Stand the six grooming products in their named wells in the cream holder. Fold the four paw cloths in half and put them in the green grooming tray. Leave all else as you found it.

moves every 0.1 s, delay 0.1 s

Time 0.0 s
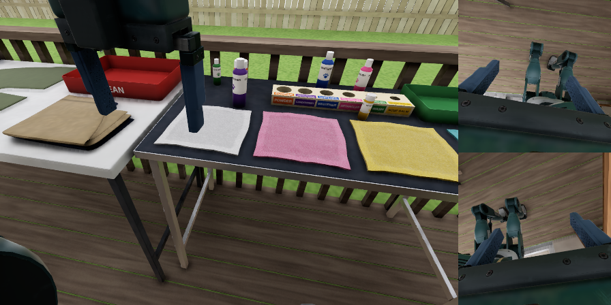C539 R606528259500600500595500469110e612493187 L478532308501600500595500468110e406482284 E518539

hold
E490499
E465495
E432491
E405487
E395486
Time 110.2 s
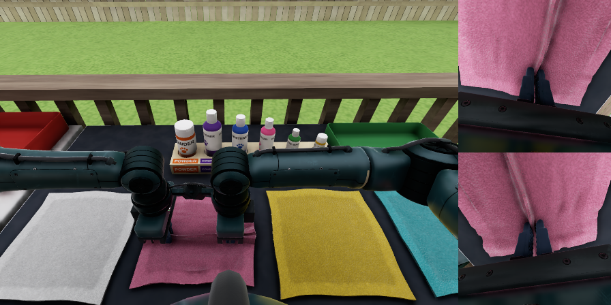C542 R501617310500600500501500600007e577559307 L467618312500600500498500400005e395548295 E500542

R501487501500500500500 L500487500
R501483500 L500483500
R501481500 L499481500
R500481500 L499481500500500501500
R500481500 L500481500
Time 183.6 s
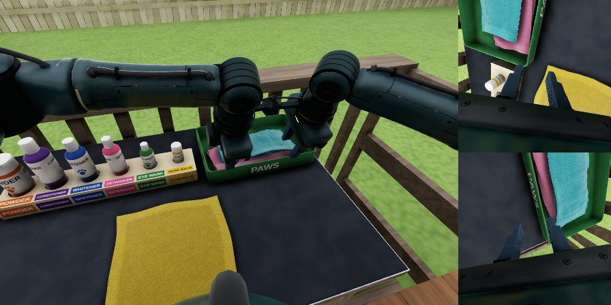C542 R536586350492594532476467591040e605548296 L499585341493595532524533409039e431529311 E500542

R482499467492500498500 L482499466492500499503e477498494
R481499467492500498500e490495508 L482499467492499498500
R480500468492500498503 L481499468492499498500
R477501472493500499500 L478501471493500498500
R473503475494500499500 L474503475494500499500
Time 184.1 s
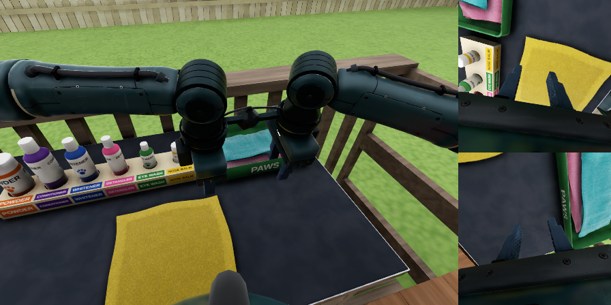C542 R525585332496598518475481595043e599545300 L489584323496598518525519405042e418529307 E500542

R471504478495500499500 L471504478495500499500
R469505479495500499500 L470505480495500499500
R469505480495500499500 L470505480495500499500
R469504481496500499500 L470505480496501499500
R469504480496500499500 L470505480496501499500
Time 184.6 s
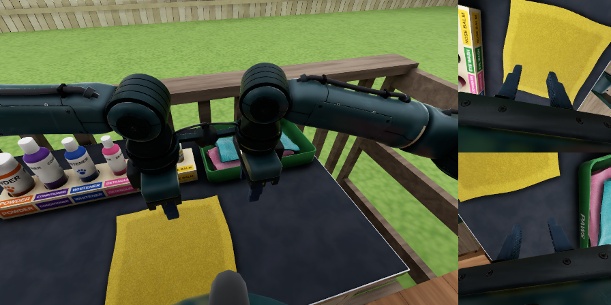C542 R509587320498600509475491596043e585547307 L473587312498600509525510404042e401532299 E500542

R469505480496500499500e469494509 L470505480496500500500
R470505482496500499500e474489507 L471505482496500500500e472502474
R473503483497500500500e474493505 L473504484496500499500
R478503485497500500500e477500503 L478503486496500499500
R483503488497501500500e483501502 L483503488
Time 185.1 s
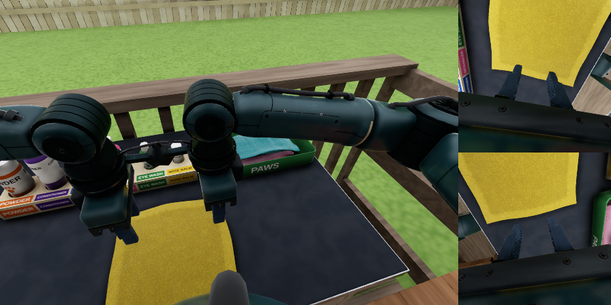C542 R493590310500600502475498597043e569545311 L457590302500600502525502403042e385535285 E500542

R487502492498500500500e486502501 L488502492498500500500
R491501495499500500500e492500501 L492501495
Re495501500 L496501497
hold
hold
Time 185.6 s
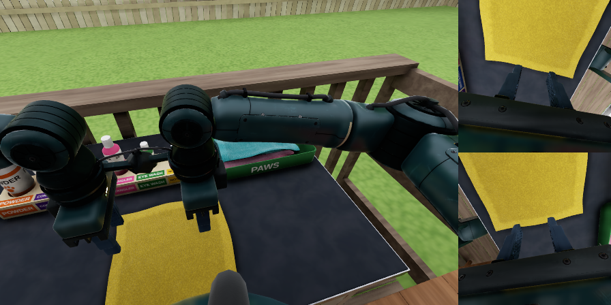C542 R488590306500600500476500597043e563546312 L452590298500600500525500403042e380536278 E500542

hold
R500510500 L500510501
R500519499 L500519500
R500523499 L500523500
R501523500 L500523500
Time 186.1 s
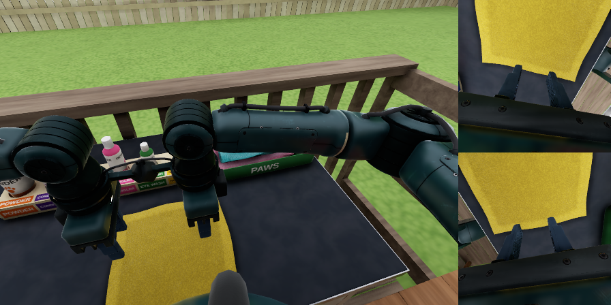C542 R488596306500600500476500597043e563548311 L452596298500600500525500403042e380538279 E500542

R501523500 L500523500
R500523500501499500500 L500523500
R500523500 L499523500
R500523500 L500522500
R501523500 L500522500
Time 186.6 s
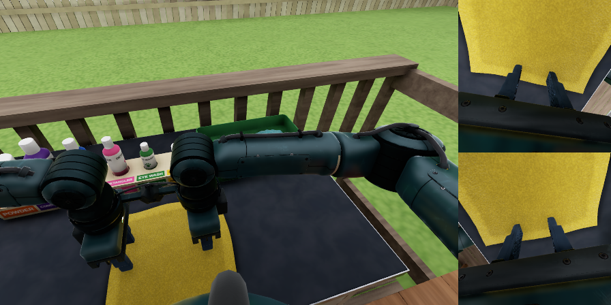C542 R488609306500600500475500597043e564555310 L452609299500600500525500403042e380543279 E500542

R501522500 L500522500
R501517500 L500517499
R500510500 L500510500
R500506500 L500506500
R500504500 L500504500
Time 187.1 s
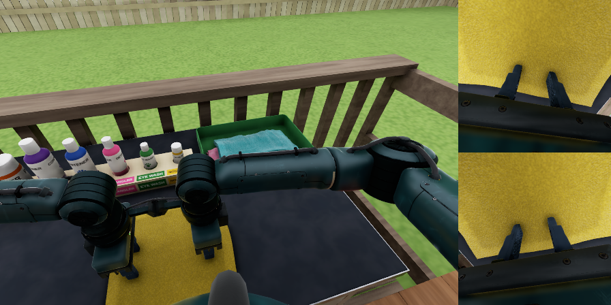C542 R489618306500600500475500597042e564560309 L452618299500600500525500403042e381548279 E500542

R500503500500500500497 L500503500
R500504500 L500503500
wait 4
L500503500
R500503500500500500497 L500503500499500500496
hold
